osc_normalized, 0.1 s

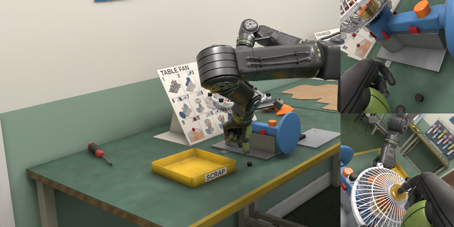R 529 -47 216, -5 17 -98, -34 92 18, 54, tips 15 -1 125, 15 94 125, 6 43 74, -10 40 66, -22 39 59. L 392 155 49, 1 0 -100, -78 63 -1, 23, tips 16 -20 107, 17 -73 108, 6 -43 72, -10 -40 62, -22 -40 55. Base. Camera -455 1348 557, 67 -70 -25, -73 -68 -5

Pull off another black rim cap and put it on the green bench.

[0.000, 0.000, 0.000, 0.000, 0.000, 0.000, 0.19, 0.000, 0.000, 0.000, 0.000, 0.000, 0.000, 0.000, 0.000, 0.000, 0.000, 0.000, 0.000, 0.000, 0.000, 0.000, 0.070, 0.049, 0.130, -0.003, -0.002, 0.126, 0.54, 0.000, 0.000, 0.000, 0.000, 0.000, 0.000, 0.000, 0.000, 0.000, 0.000, 0.000, 0.000, -0.002, 0.005, 0.009, 0.000, 0.000, 0.000]
